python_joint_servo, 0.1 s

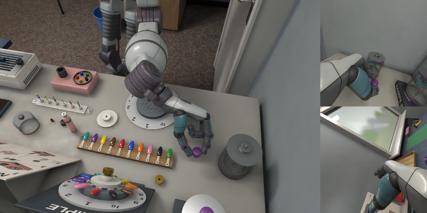R joints 14 19 -20 127 -13 -40 127, 657 -81 360, 69 73 5, 73 -68 -13, 119, tips 21 -14 152, 30 130 154, 6 130 155. L joints 21 9 32 93 135 75 -63, 546 740 86, 52 50 -69, 70 -72 0, 9, tips 21 -36 153, 24 -78 154, 9 -54 83. Torso joints 554. Base. Camera 833 797 670, -50 -31 -81, -53 85 0
right.servo_j([0.249, 0.336, -0.343, 2.222, -0.224, -0.706, 2.221])
right.gripper.move(0.119)
right.move_thumb(0.021, -0.014, 0.152)
right.move_index(0.030, 0.130, 0.154)
right.move_middle(0.006, 0.130, 0.155)
left.servo_j([0.369, 0.157, 0.551, 1.622, 2.352, 1.313, -1.094])
left.gripper.move(0.009)
left.move_thumb(0.021, -0.036, 0.153)
left.move_index(0.024, -0.078, 0.154)
left.move_middle(0.009, -0.054, 0.083)
torso.move(0.554)
base.move(0.000, 0.000, 0.000)

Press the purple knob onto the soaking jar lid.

right.servo_j([0.249, 0.335, -0.344, 2.223, -0.225, -0.708, 2.220])
left.servo_j([0.338, 0.181, 0.524, 1.734, 2.364, 1.453, -1.097])
left.gripper.move(0.000)
left.move_thumb(0.023, -0.054, 0.148)
left.move_index(0.026, -0.061, 0.149)
left.move_middle(0.009, -0.054, 0.080)
